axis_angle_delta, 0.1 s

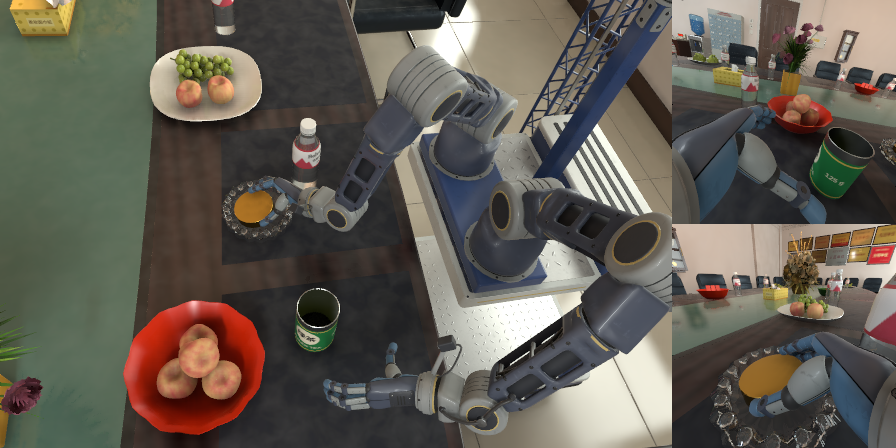R 703 -61 49, 78 2 -63, 13 -98 14, 76, tips 14 -5 104, 19 78 107, 3 89 105, -10 87 103. L 577 356 137, 35 -79 -50, -93 -38 -5, 81, tips 12 28 91, 18 -107 92, 3 -107 94, -11 -108 90. Camera 753 632 1012, -18 -53 -83, -98 19 9

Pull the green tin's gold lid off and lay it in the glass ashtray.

right position: 0.0 0.0 -0.6; gripper: 6.1; thumb: -0.1 0.2 0.0; index: 0.0 0.1 0.0; middle: 0.0 -0.3 0.1; ring: 0.0 0.0 0.0
left position: 0.0 0.0 0.0; thumb: -0.1 0.0 0.1; index: 0.0 -0.1 0.0; middle: 0.0 0.0 0.0; ring: 0.0 0.0 0.0
